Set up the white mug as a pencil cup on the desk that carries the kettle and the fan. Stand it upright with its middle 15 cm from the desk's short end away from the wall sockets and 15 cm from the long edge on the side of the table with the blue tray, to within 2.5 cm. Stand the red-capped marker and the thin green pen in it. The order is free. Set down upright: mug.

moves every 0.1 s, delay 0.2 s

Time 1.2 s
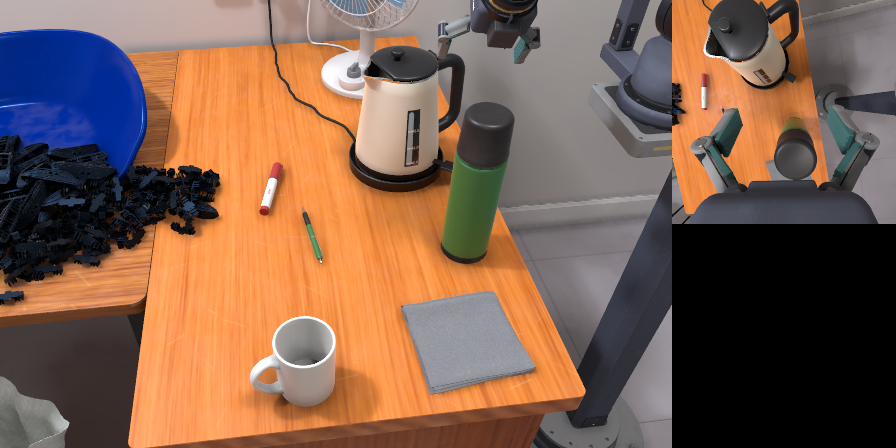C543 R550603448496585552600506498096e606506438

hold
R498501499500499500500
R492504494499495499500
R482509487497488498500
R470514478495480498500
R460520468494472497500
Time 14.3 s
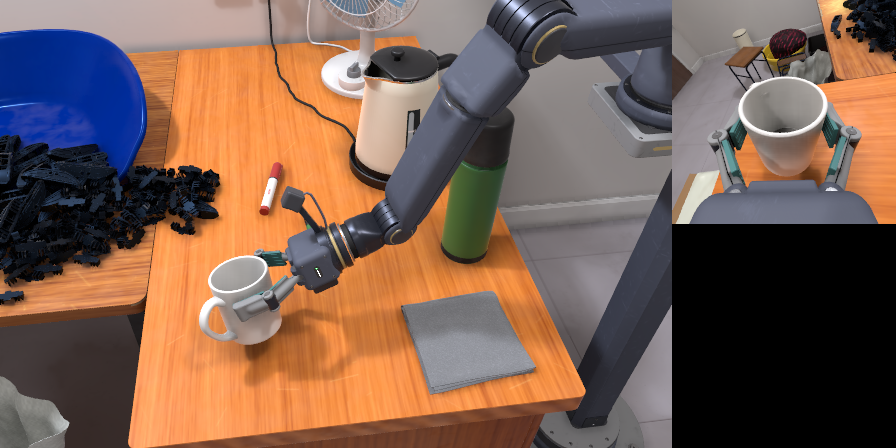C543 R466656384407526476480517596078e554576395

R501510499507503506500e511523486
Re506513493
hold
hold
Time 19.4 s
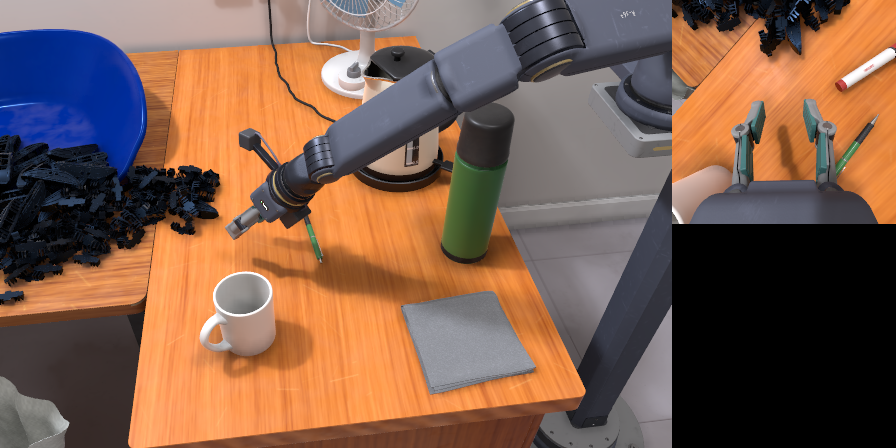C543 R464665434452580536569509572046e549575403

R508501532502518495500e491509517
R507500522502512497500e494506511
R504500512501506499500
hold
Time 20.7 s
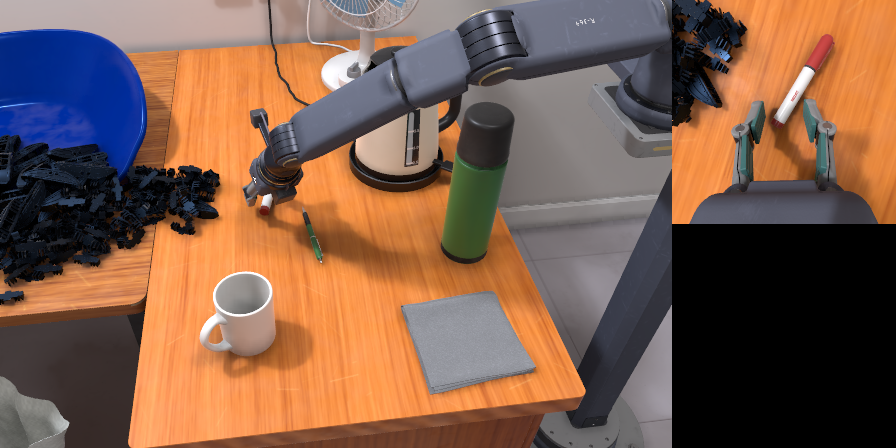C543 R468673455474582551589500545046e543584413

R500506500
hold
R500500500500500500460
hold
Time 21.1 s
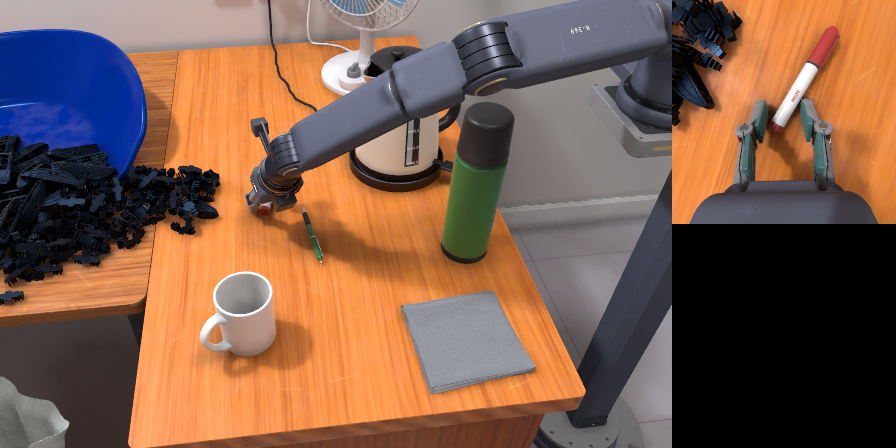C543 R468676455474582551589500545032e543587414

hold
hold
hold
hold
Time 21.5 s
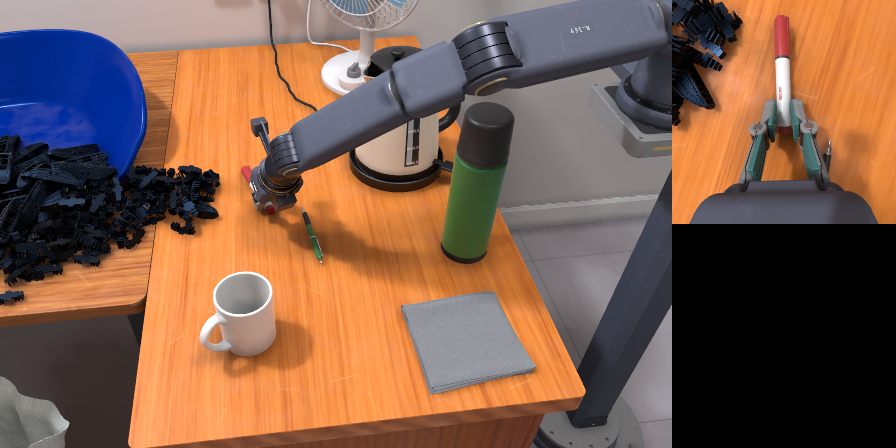C543 R468676455474582552589500545016e543587414

R500491499
R499480496499501502500
R498469489497503506500
R499463481494505510500
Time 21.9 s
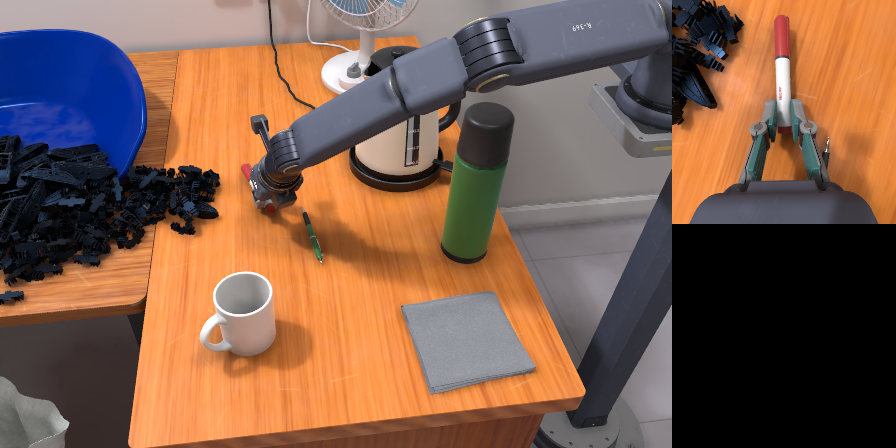C543 R468672454473582551590502544015e543583413

R499462472491508514500
R498463466489510517500
R497466462486510518500
R497469460483510517500e520474482
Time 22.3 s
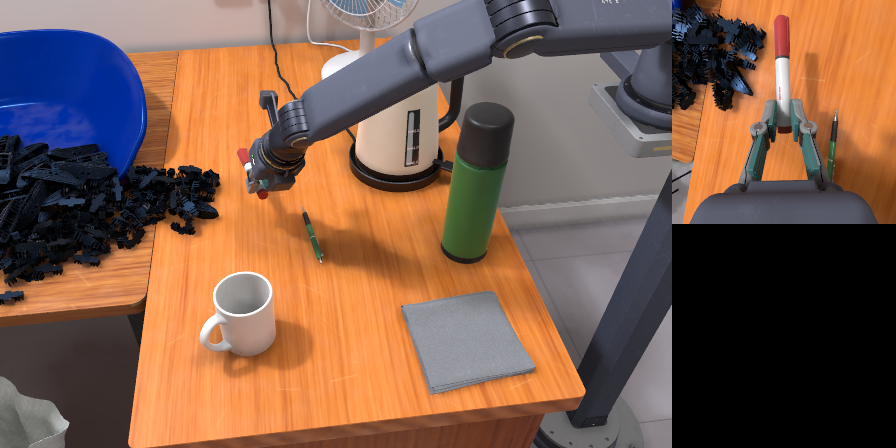C543 R467656443462581544591525532015e549567405

R497471459481511516500e519476486
R497472459480511515500
R498474458478510513500
R498475458476510511500
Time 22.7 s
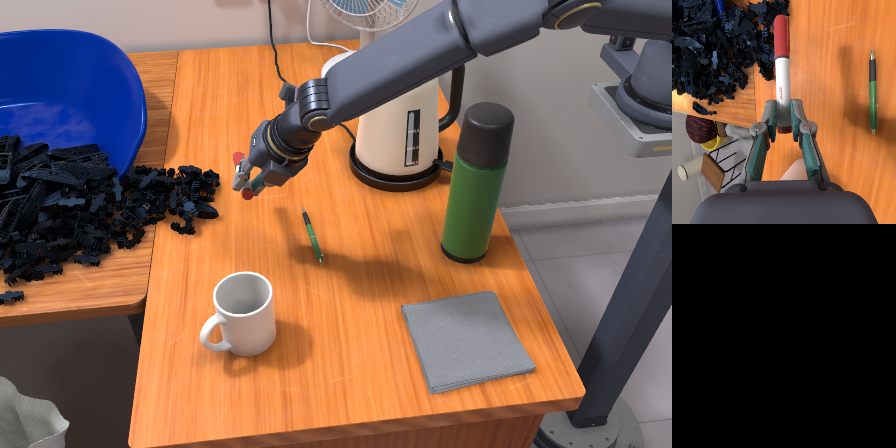C543 R466642425447580529584554506015e558556398

R498476457475510509500
R498477457474510506500
R498478457472510504500
R498479456472510502500
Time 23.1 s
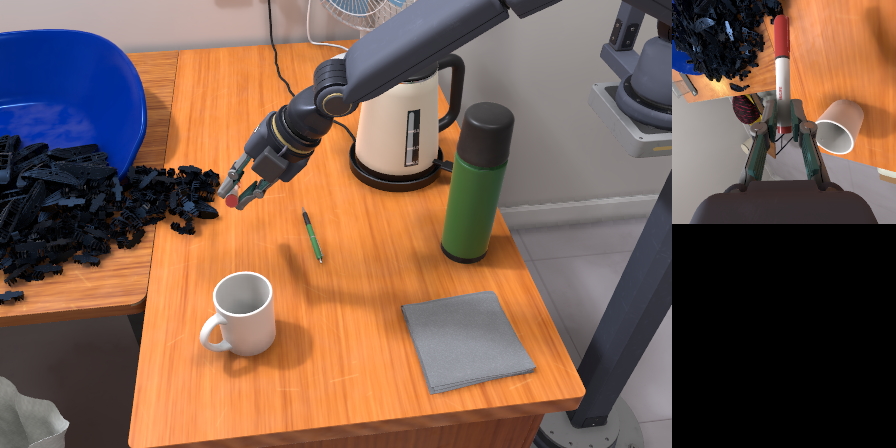C543 R465632406439578508574561471015e562546400

R498481456471510499500
R498484458471510496500
R499489463472509494500
R500496469475508492500
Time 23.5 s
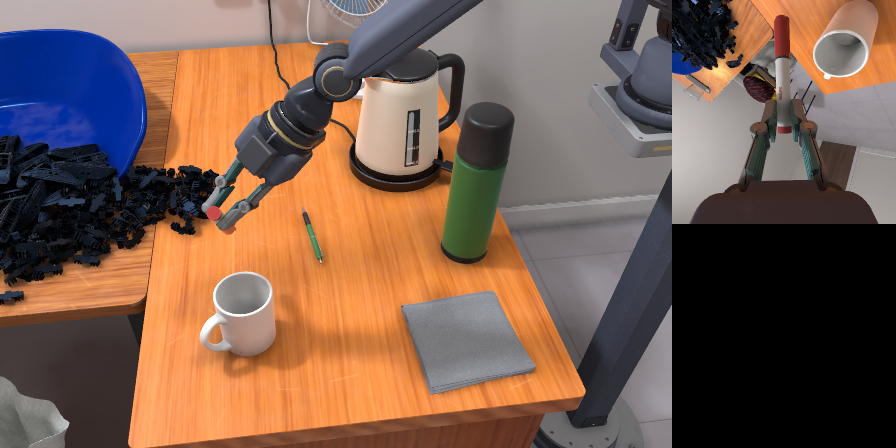C543 R464623387438577484566540437015e562540407

R499503480482506493500e489506511
R499508490488503495500e491507508
R500506496494501497500e494504507
R500502499498500499500e498501504
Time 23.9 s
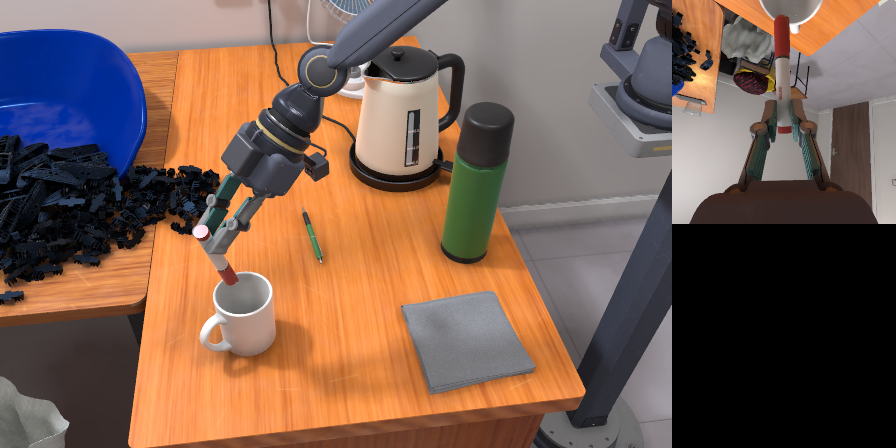C543 R464624377443576467562513423015e558542412

hold
hold
R502508502
R503517504
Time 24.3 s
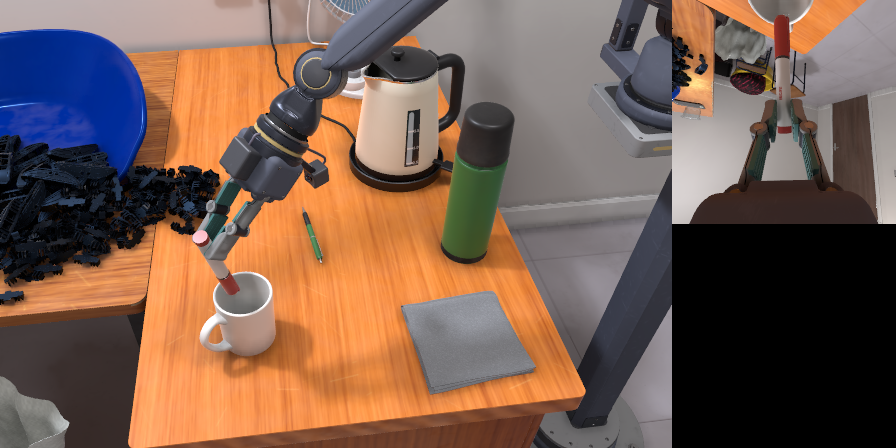C543 R463624377444575466562511422015e557542413

R503526507
R504533508
R505535509
R505535509
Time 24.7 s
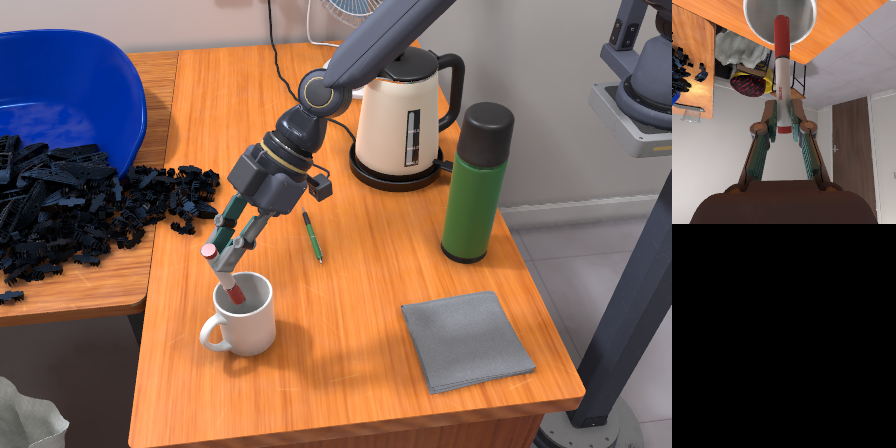C543 R465635379444575466562512422015e552546418

R504528507
R503521505
R502515504
R502511504
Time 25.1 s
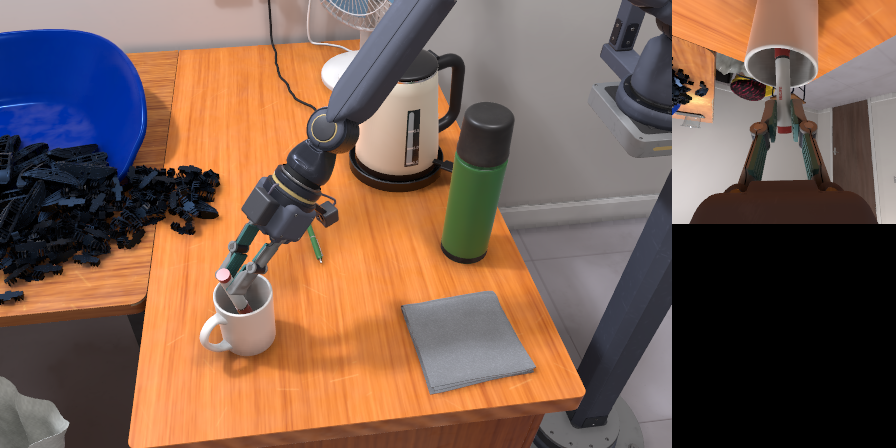C543 R467648382444575466562511422015e546553427

R501506502
hold
hold
R500500500500500500516
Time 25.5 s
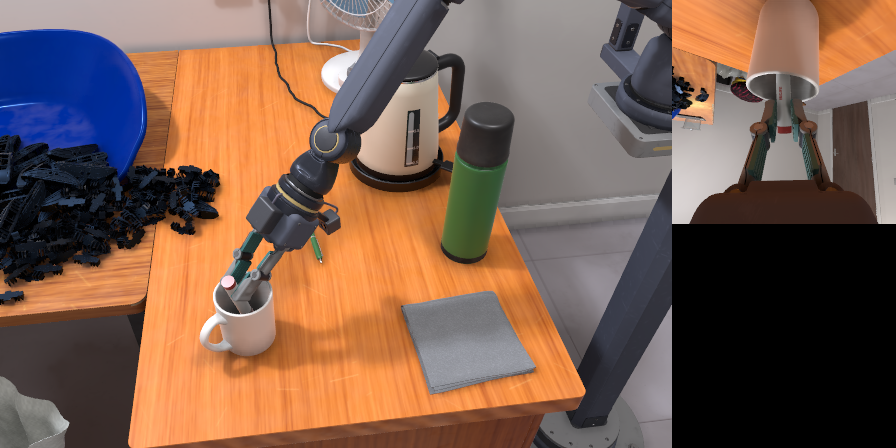C543 R467651383444576466562511423015e545555429

hold
hold
hold
hold
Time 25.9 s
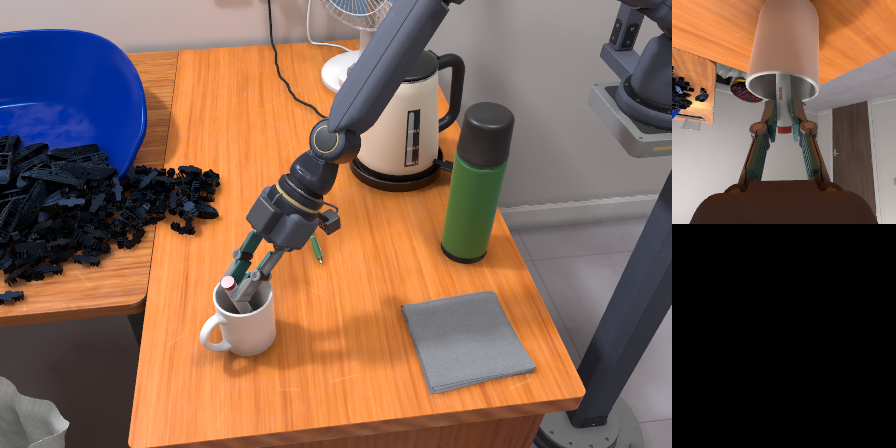C543 R467651383444576466562511423022e545555429

hold
hold
hold
R505492503
R510483506501500501500
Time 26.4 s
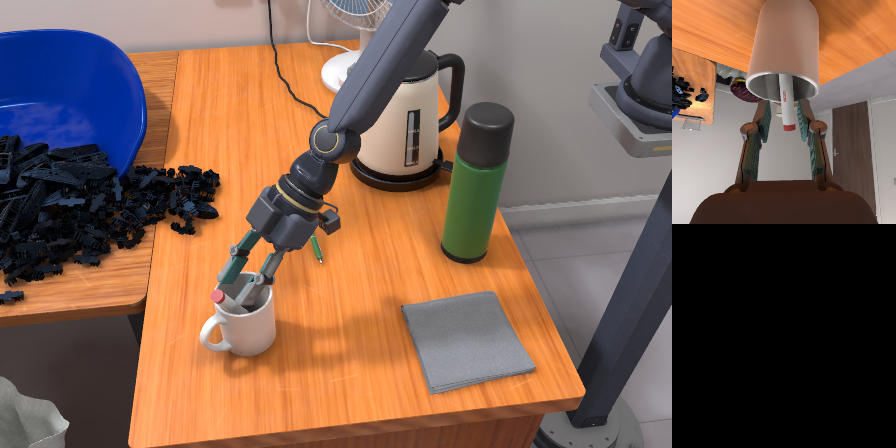C543 R467651383444576466562511423032e545555429

R513475508505499503500
R514472510509498504500
R514478512516496505500
R512488515521495506500
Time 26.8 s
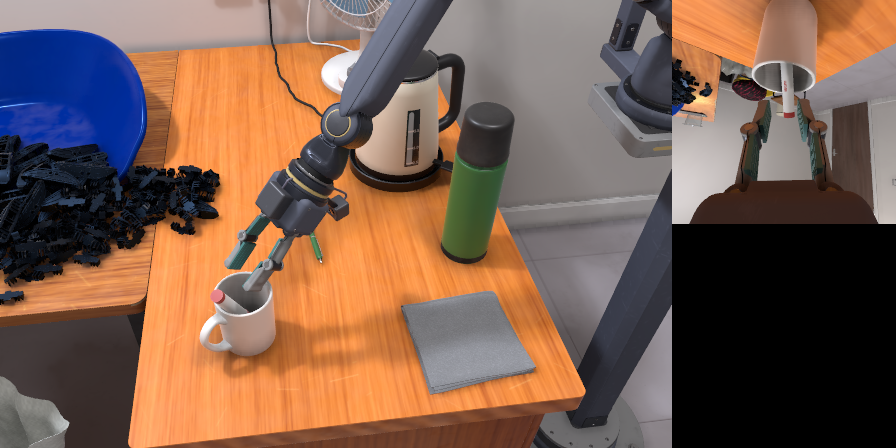C543 R472642386442575469563517424032e551544430

R510497516524495506500
R509505518525494504500
R509509519526494502500
R509512520526494500503
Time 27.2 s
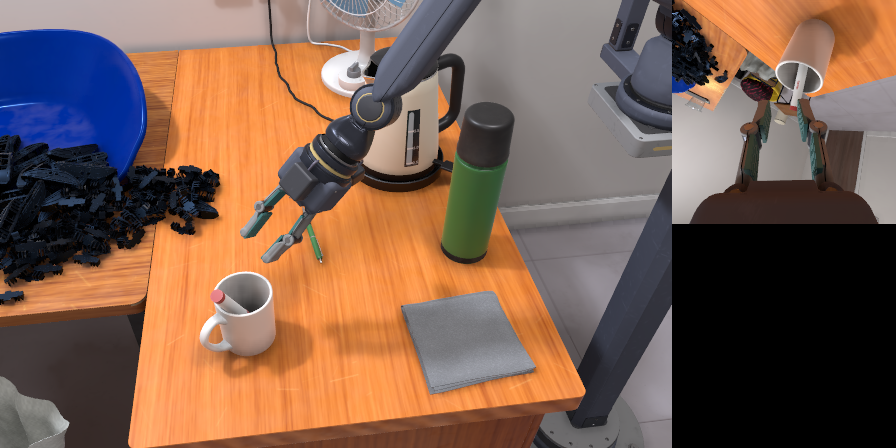C543 R477638392438577489566544439032e562539409

R509512519525494497500
R509512519525494495500e527541447
R509512518524493493500e522543457
R510513518523493490505e515540470
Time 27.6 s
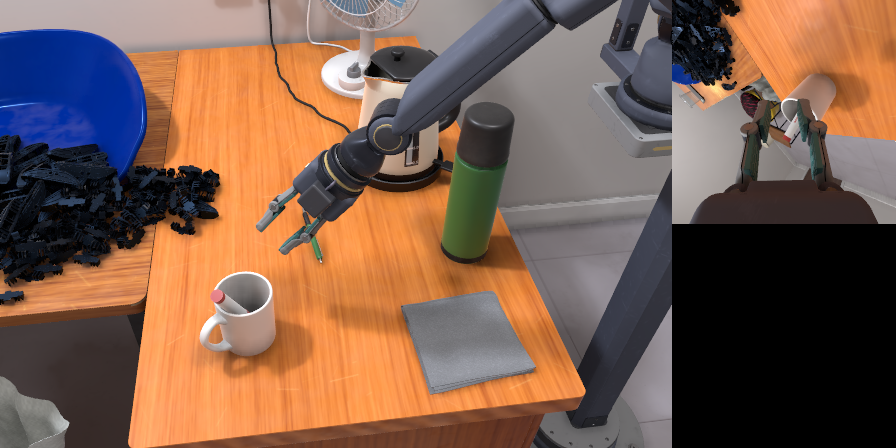C543 R481643401440579512572560466032e572552385

R510513520522493488500
R510513520521493486500
R510514520519493484500
R510515520517493483503
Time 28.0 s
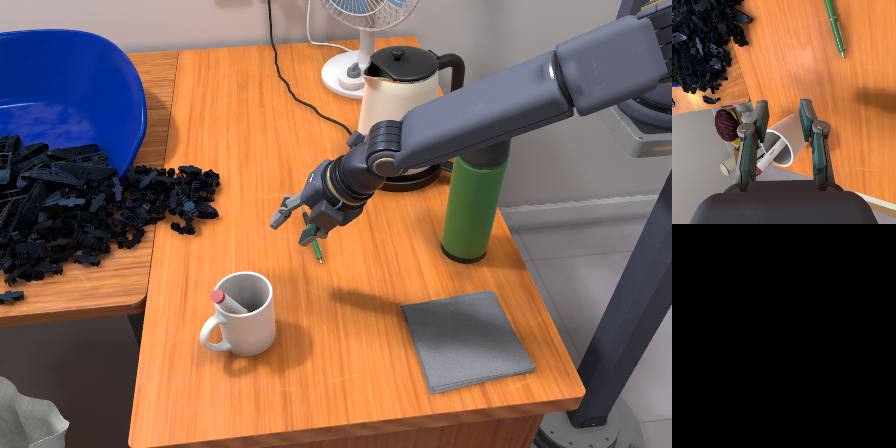C543 R485649410450580533584554495037e576566376

R510516520515492482500
R509518518513492480500
R507522518510493480500
R506524516508493482500e482520511
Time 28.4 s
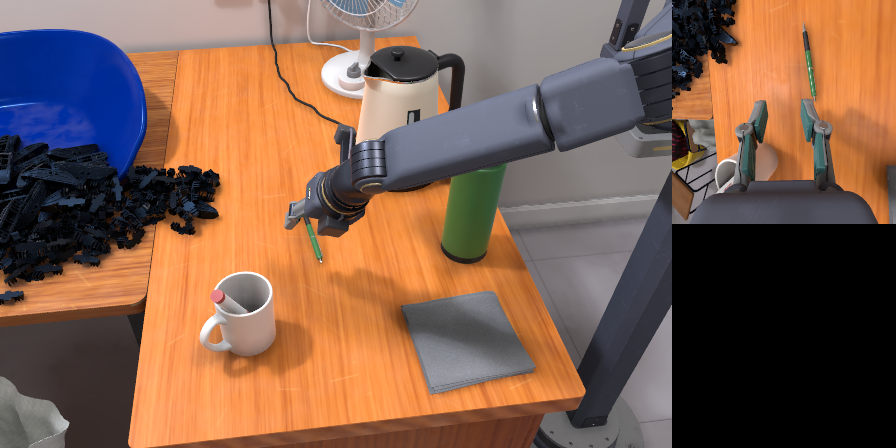C543 R490655418467581549594528516040e571574378

R503522512505495486500e485519510
R501518507502497491500
R500510504501499496500
hold
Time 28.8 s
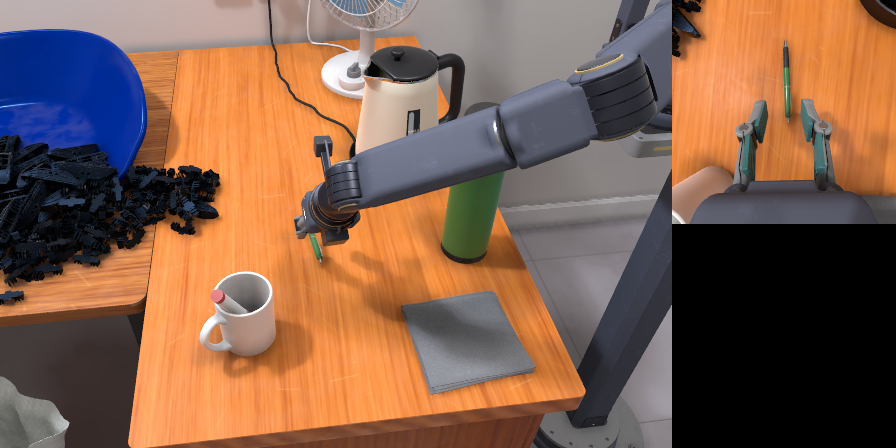C543 R492665424483582555596502526040e564581382

R500499500500500500500
hold
R500501500
R500508501
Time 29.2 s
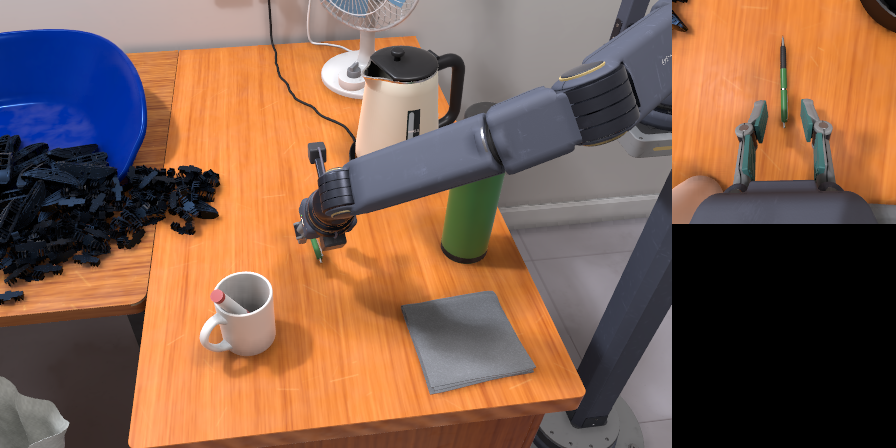C543 R492667425484582555596500527040e564582383

R499515502500501500492
R499518503
R499517502500501500460
R499513501
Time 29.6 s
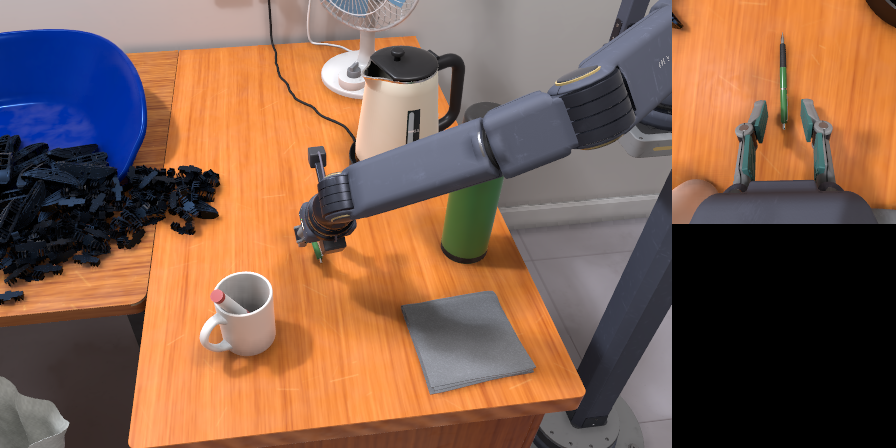C543 R492671426485582556597500526040e563586384

R500509501
R500505501
hold
hold
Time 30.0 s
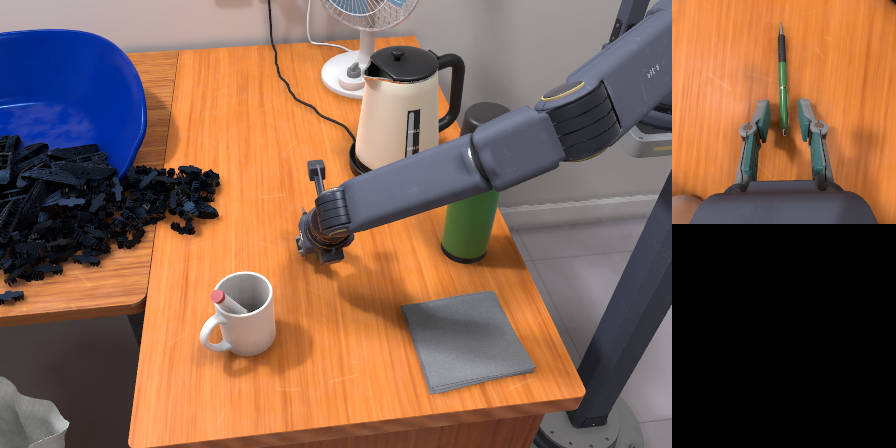C543 R491676426485582556597500526026e562589385

hold
hold
R499491499499501501500
R498480497499501503500
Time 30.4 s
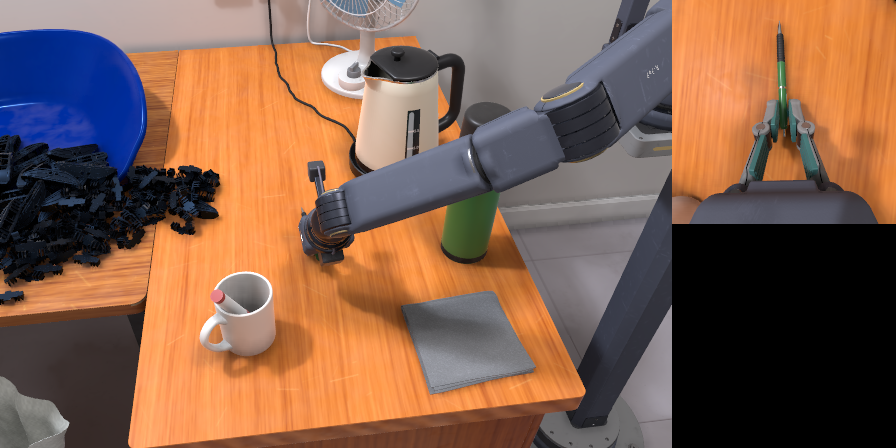C543 R491676426485582556597500526011e562589385

R496467492498503507500e512480490
R494460486497506512500
R491458479494509518500
R489459475491510523500
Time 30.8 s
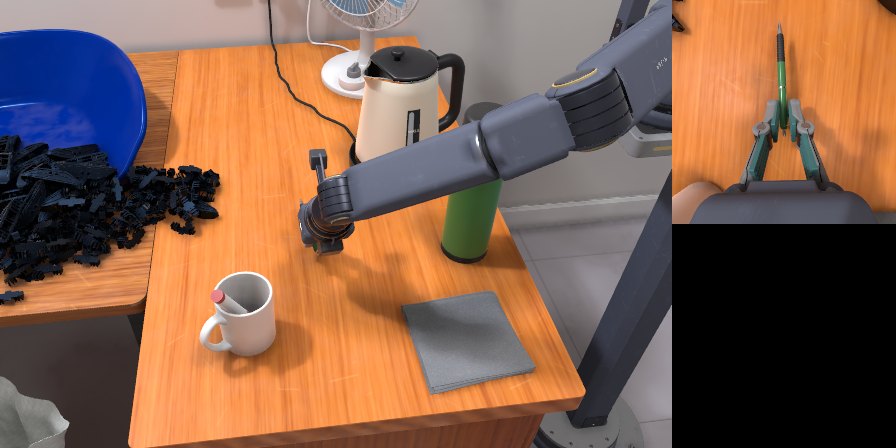C543 R490665424481582554597509522011e566581381

R488462472488511525500
R487465470484511524500
R487467469481511523500
R487469469478511522500e516481495
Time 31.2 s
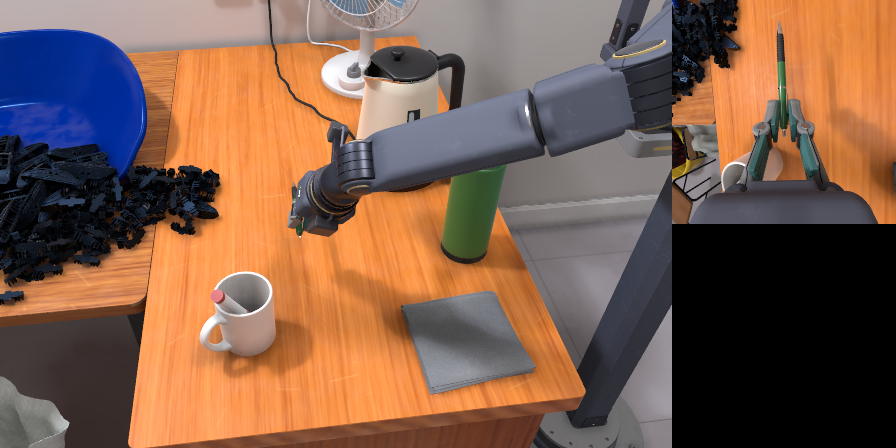C543 R485648412460579546590543502011e576570376

R487471468475511519500
R487472468473510517500
R487474468470510514500
R487476468468509511500
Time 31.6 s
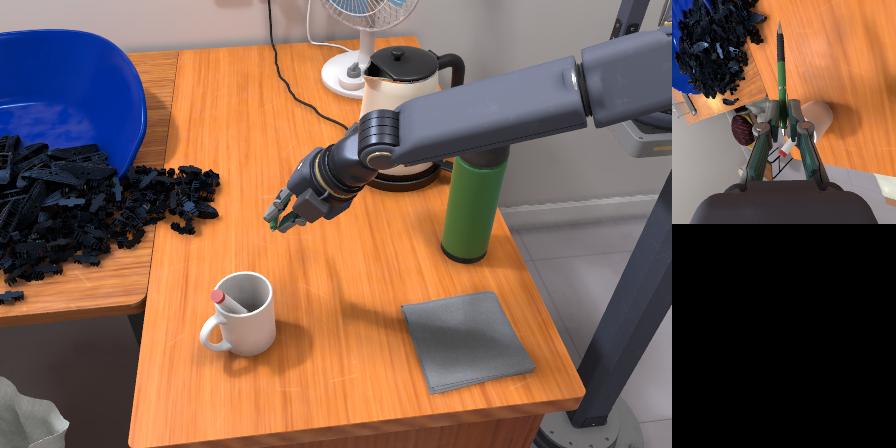C543 R479634398442577527570564469011e581560375

R488479469467509507500e489466525
R488482469466509503500e484468531
R490488472467507500500e478471537
R492494478471506498500e476477539
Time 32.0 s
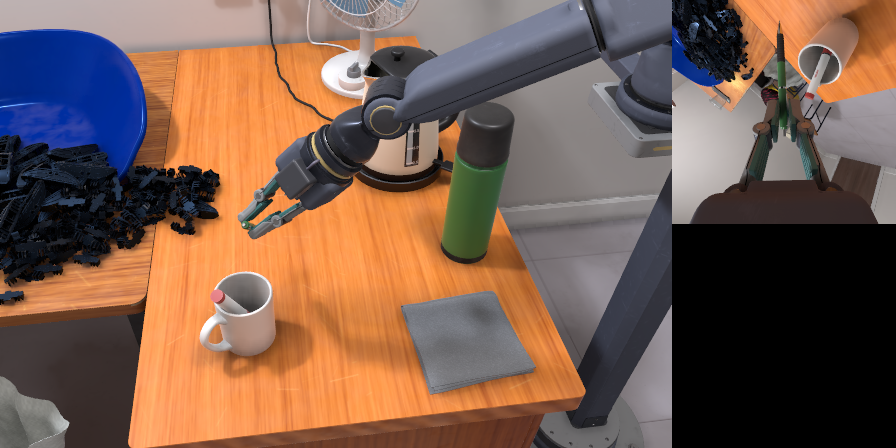C543 R474625385432574500553548431011e577546386

R494501485478504497500e477486534
R497505492485502497500e482494524
R499505497493501498500e490498513
R500502499498500499500e496500504
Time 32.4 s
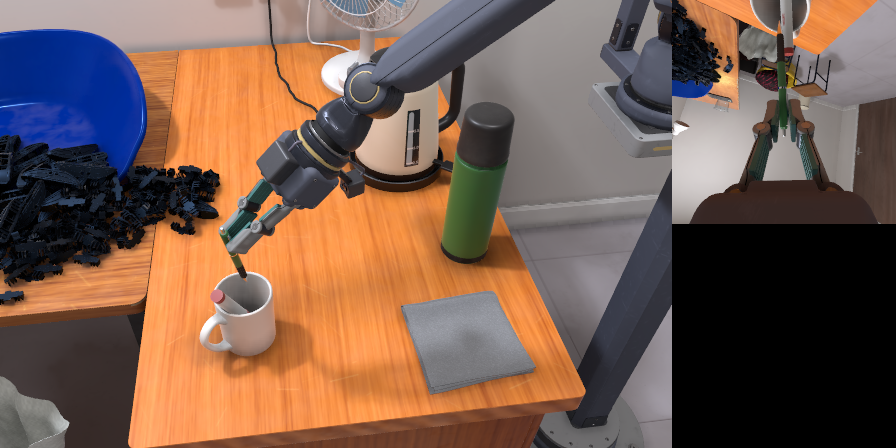C543 R470623376433571477547516413011e568540399

hold
hold
R501509502
R502518504
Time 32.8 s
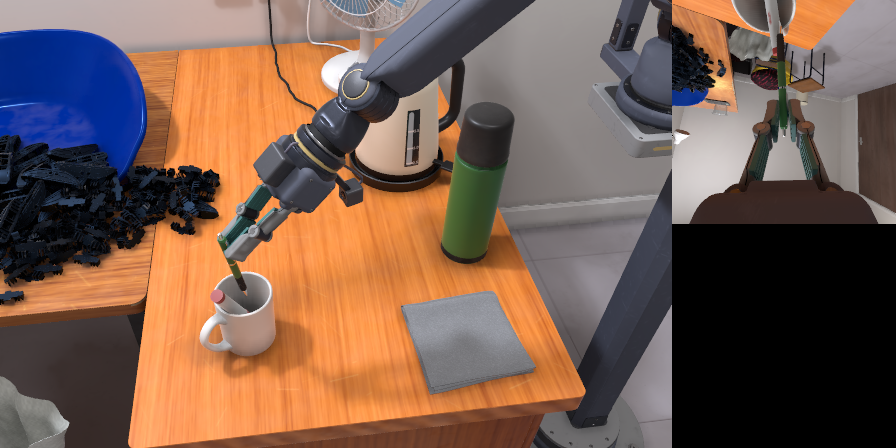C543 R470624376434571475547512412011e567539400

R502527506
R504533506
R504535507
R503534507
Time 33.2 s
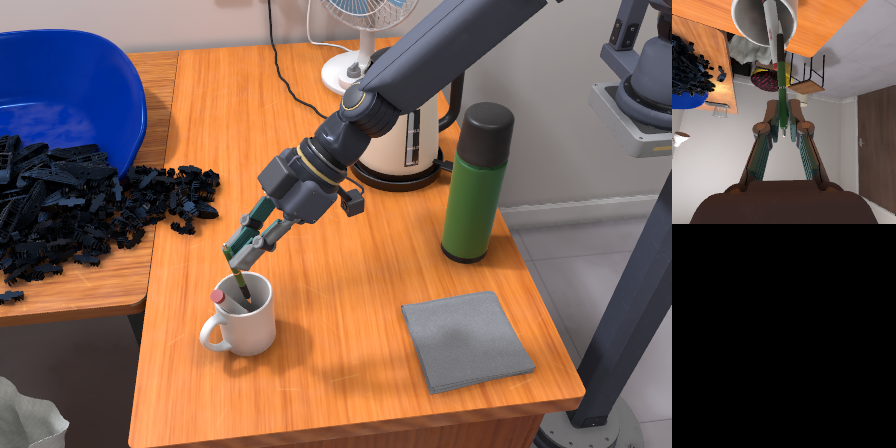C543 R471633378434571475547512412011e566546395

R503528506
R503522504
R502516503
R501511502
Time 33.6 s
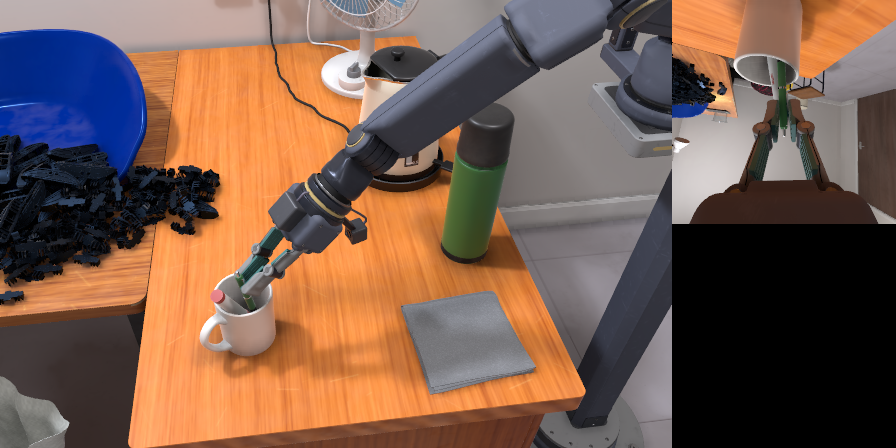C543 R473646381434571475547512412011e565557389

R500506501
R500502500
hold
hold
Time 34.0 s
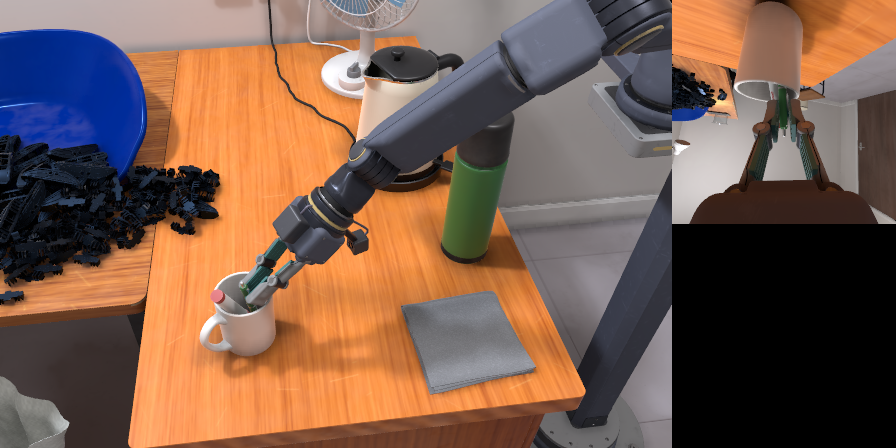C543 R473650381434570475547512412011e565560387

R501502501500500500513
hold
hold
hold
hold
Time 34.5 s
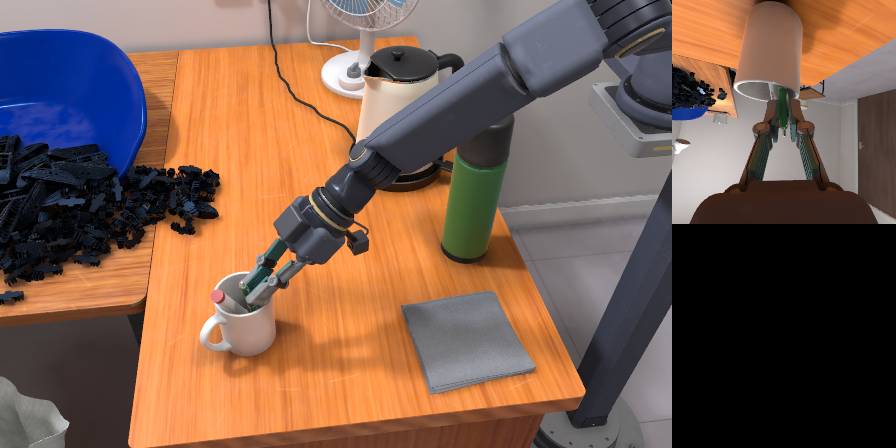C543 R473651381434570474547512413013e565560387

hold
R502496500
R506491502
R511485504
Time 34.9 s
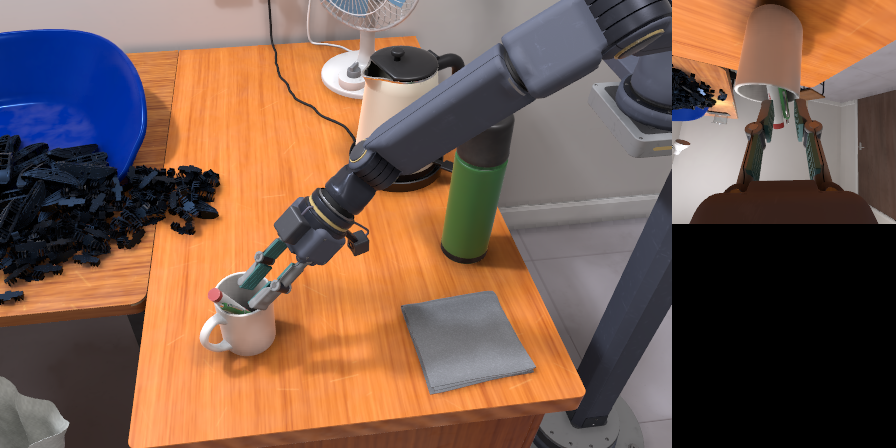C543 R473651381434570475547512412024e566560387

R515477506
R518471508e515468507
R520467507
R518467507
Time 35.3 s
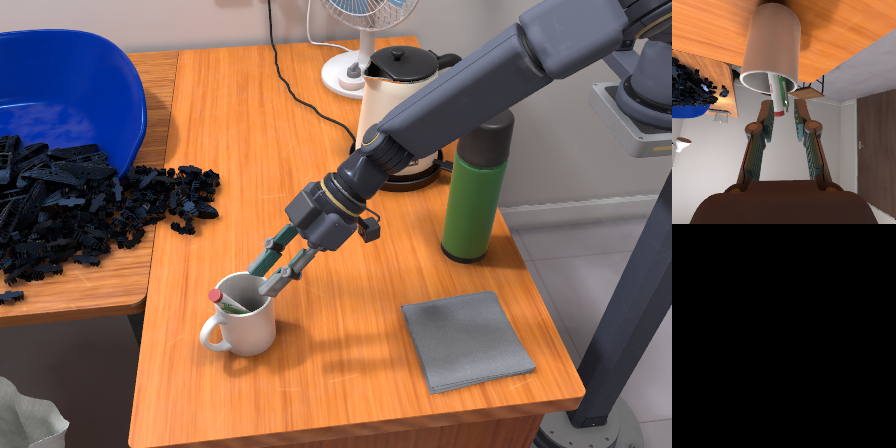C543 R479642384434570475547512412024e571550388

R515470506
R511475505
R508482503
R505490501
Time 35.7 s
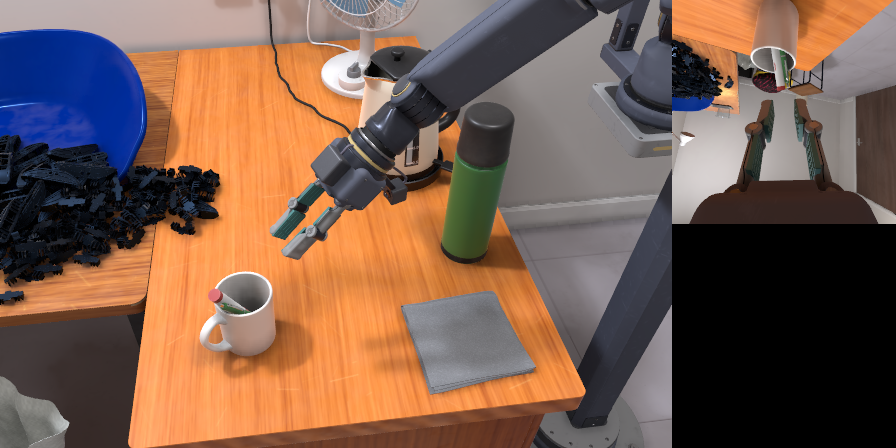C543 R486629386434570475547512412024e579537392

R502496501
hold
hold
hold
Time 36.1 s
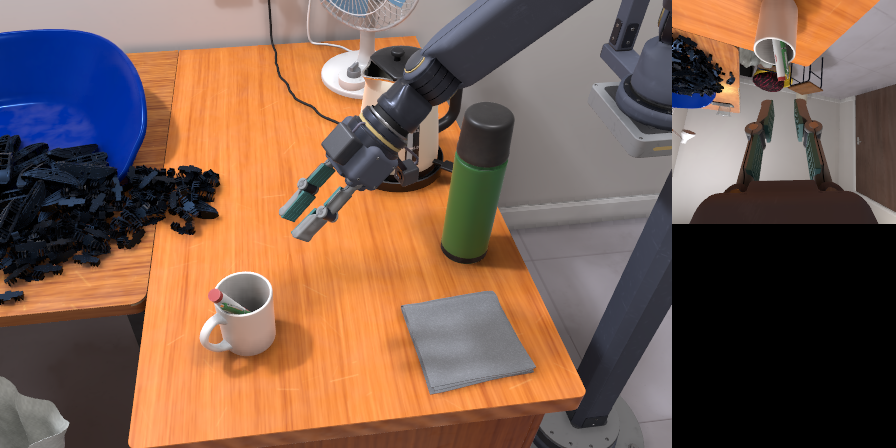C543 R488625387434570475547512412024e580534394

hold
hold
hold
hold
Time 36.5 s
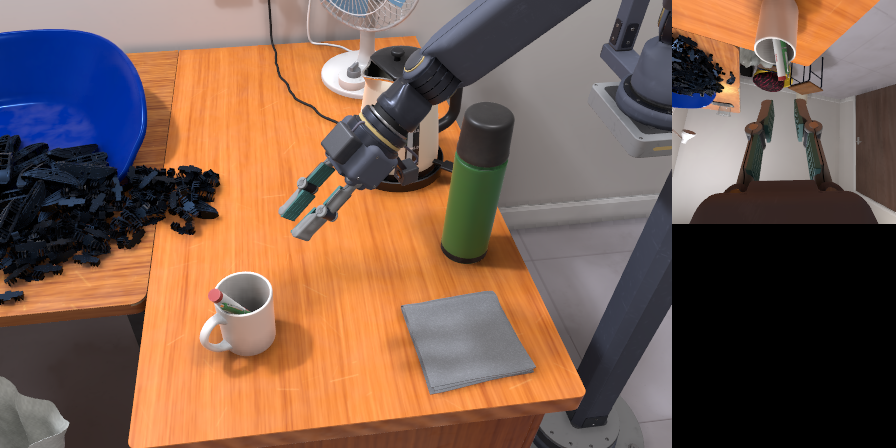C543 R488625387434570475547512412024e580534394

hold
hold
hold
hold
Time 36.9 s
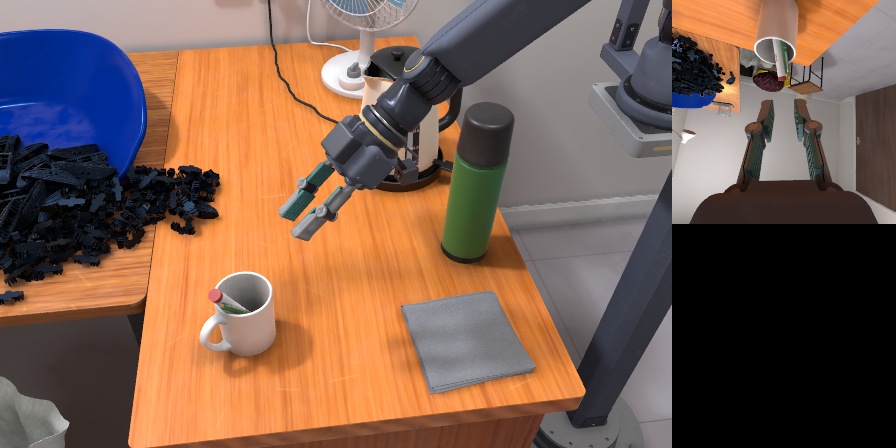C543 R488625387434570475547512412024e580534394

done
